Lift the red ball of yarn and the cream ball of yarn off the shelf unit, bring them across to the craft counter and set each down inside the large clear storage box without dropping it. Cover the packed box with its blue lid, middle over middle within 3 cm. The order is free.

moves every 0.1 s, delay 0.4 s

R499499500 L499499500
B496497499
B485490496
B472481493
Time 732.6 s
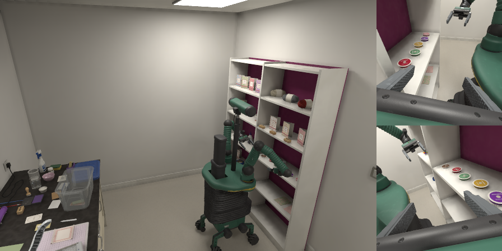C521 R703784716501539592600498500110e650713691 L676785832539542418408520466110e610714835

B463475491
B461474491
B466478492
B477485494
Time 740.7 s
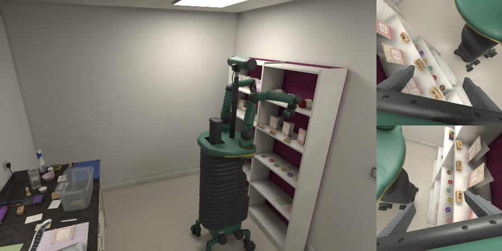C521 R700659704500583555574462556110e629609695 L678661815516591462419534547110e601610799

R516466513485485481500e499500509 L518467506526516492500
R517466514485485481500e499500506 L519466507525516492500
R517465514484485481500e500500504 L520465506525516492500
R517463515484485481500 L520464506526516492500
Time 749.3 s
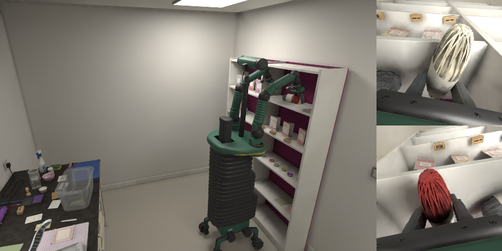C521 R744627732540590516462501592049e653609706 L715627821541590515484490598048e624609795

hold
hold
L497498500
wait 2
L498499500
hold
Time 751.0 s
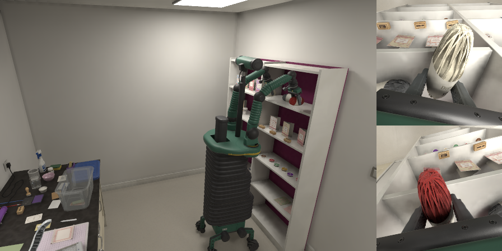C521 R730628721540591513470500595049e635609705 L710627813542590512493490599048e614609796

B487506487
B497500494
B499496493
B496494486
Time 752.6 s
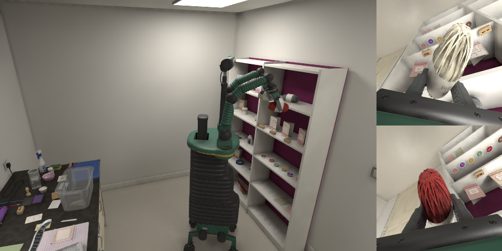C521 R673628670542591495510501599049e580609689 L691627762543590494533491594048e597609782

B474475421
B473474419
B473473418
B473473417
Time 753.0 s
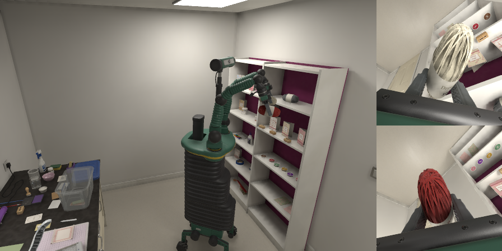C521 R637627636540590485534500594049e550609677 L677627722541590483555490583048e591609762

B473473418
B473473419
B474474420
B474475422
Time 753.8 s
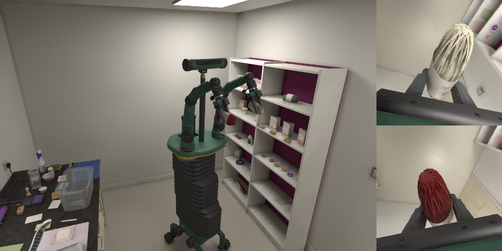C521 R548628600528590468575500566049e492609679 L624627655528590466588490546048e569609733

B480480441
B482482445
B485483450
B486485456
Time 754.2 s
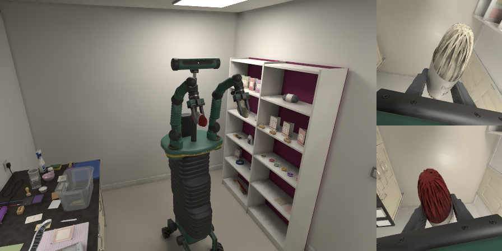C521 R510628599521590463587500550049e473609686 L596627639521590461596490528048e559609726

B488487463
B490490470
B493492476
B495494482
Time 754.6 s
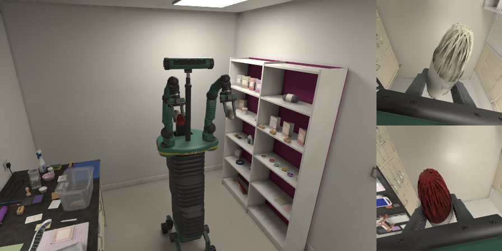C521 R477627605514590460594500534049e456609696 L569627629514590458599490511048e548609721

B497496489
hold
B501499496
B504497490
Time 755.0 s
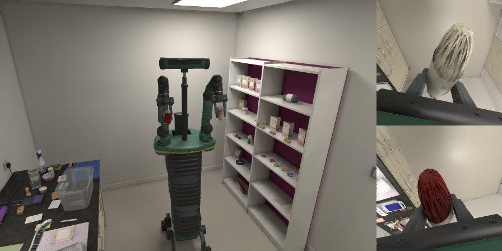C521 R459628610510590458597500524049e447609703 L552627625509590457600490501048e541609719

B506494482
B508491475
B510488468
B512485461
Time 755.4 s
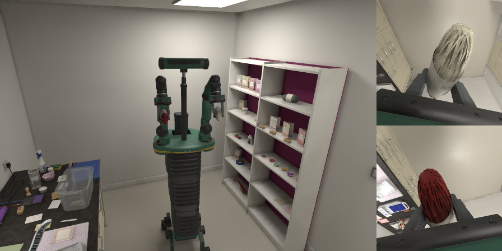C521 R455628611509590458598500522049e445609705 L549627624508590457600490499048e539609718

B514483455
B516482449
B518480444
B519478439
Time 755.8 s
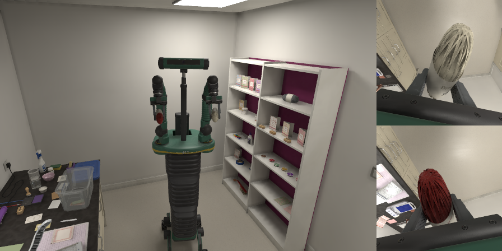C521 R445627610505590458599501515049e440609704 L540627616504590456599491492048e535609711

B520476434
B521474430
B522473426
B523472423
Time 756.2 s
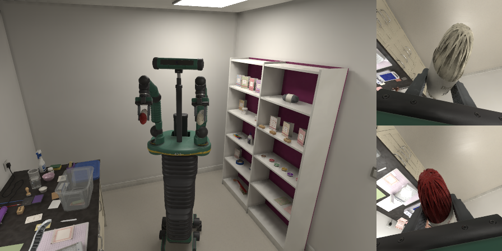C521 R418627611499590457600500499049e428609704 L512627602498590456597491476048e523609696

B524471421
B525470420
B525470418
B525469418
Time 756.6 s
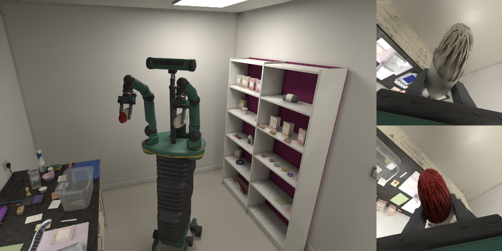C521 R379627619489590459597501475049e409609709 L468627588487590458588491453048e498609675

B524469418
B524470419
B524471420
B524471422
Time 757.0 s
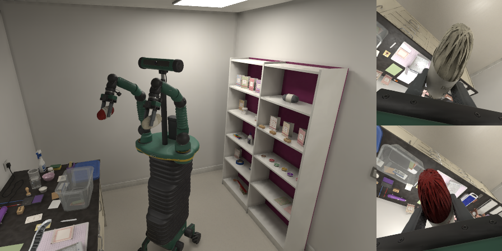C521 R345628635480590462589501455049e397609714 L425627585479590462576491435048e478609665

B523472425
B521474428
B520475432
B520477436
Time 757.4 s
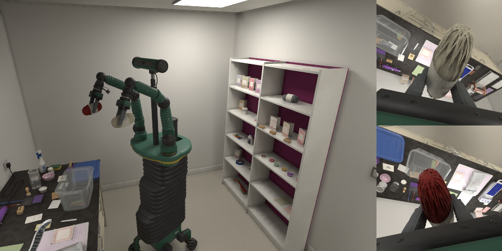C521 R312627662471590468575500434049e382609726 L377627594470590468557491419048e448609658

B518479441
B516481447
B515482453
B513485458
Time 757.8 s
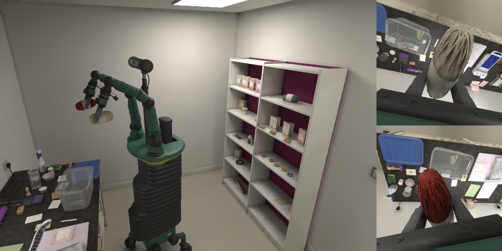C521 R290628692465591475558500419049e372609739 L338627611464590476538490408048e421609658

B511487465
B509490472
B507493479
B505495485
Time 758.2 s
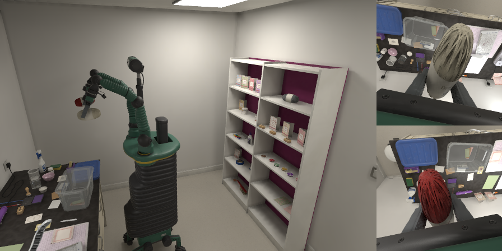C521 R278628718462590482544500410049e367609750 L312627630460590482522490403048e402609662

B502497493
hold
hold
hold
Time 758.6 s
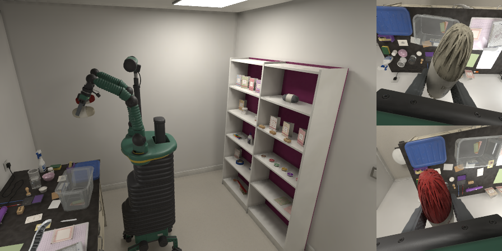C521 R273628733460590485535500406049e365609756 L298627643459590486513490401048e391609665

hold
hold
hold
hold
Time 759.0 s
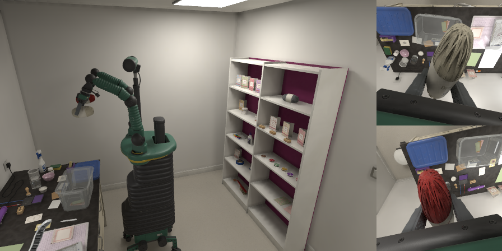C521 R273628735460590486534500406049e364609757 L297627644458590486511490401048e390609666

hold
hold
hold
R502500500 L502500500
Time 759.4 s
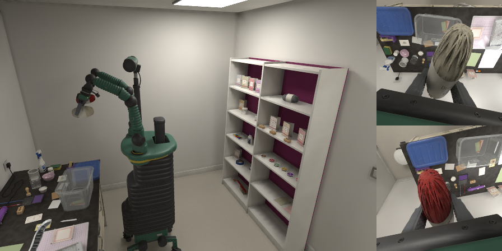C521 R273628734460590486534501406049e364609757 L297627643458590487511491401048e390609665

R502505500e499506501 L502505500e499506499
R502511501e499514502 L502511500e499514498
R502517501e499520501 L501517501e499520498
R502522501e502521497 L501522501e501521501
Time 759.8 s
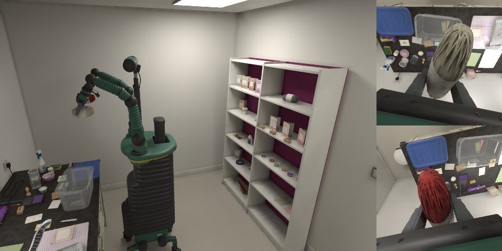C521 R273628735460590486534501406049e364609757 L297627643458590487511491401048e390609666

R502525501e505521493 L502525500e502521504
R503523500e504521493 L503523500e502521503
R503521500e501521497 L503520500e501521500
R503519500e500521500 L502519501e500521499
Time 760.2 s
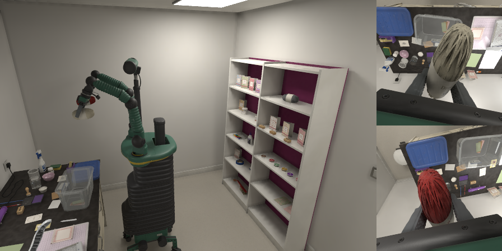C521 R273634735460590486534501406049e365616756 L297633644458590487511491401048e390616666

R502518500e498521503 L502518501e498521498
R502520501e499521501 L502520500e499521499
R502520501e500521500 L502521500e500521500
R502519501e500521500 L502519500e500521500
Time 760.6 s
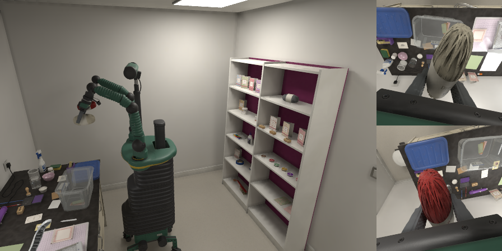C521 R273644735460590486534501406049e366623754 L297643643458590487511491401048e391623667

R502518501e499521501 L502518501e499521499
R502519500e499521501 L502519501e499521498
R502519500e499521502 L502519500e499521498
R502518500e499521502 L502518500e499521498
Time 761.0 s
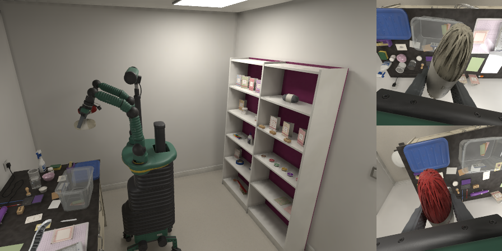C521 R273653735460590486534500406049e366632754 L297652643458590487512491401048e391632667

R502518501e499521502 L502518500e499521498
R502516501e496521505 L502516501e497521497
R502511501e494518510 L502511501e496519495
Re496510507 Le497510496
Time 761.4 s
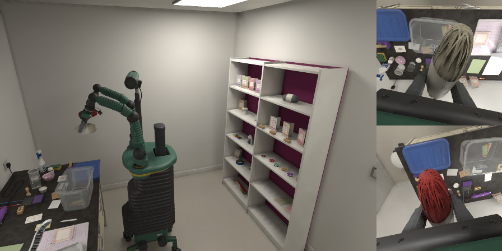C521 R273662734460590486534501406049e366641755 L297661643458590487511491401048e391641667

L501500501
R502499501
hold
hold
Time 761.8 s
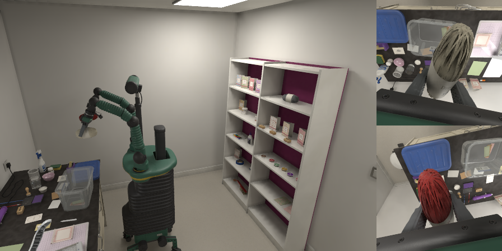C521 R273669735460590486534501406049e365650757 L298668643458590486512490401048e390650666

R502505491500498500500 L502503496501500500500
R502511481499497500500 L501507492502500499500
R502517469498495499500 L501513486503501499500
R503522460498493499500 L501517481504501499500
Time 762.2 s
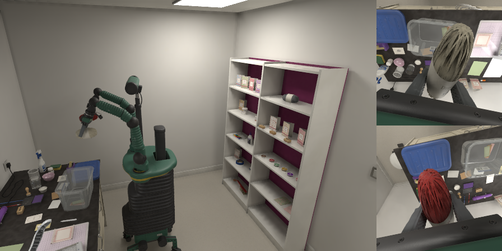C521 R273669735460590486534501406049e364650757 L297668643458590487511491401048e390650666

R503526455498492499500 L501521479505501498500
R503526454497492499500 L501523477505501498500
R503526455497492499500 L501524475505501498500
R502526455497492499500 L501524476505502498500
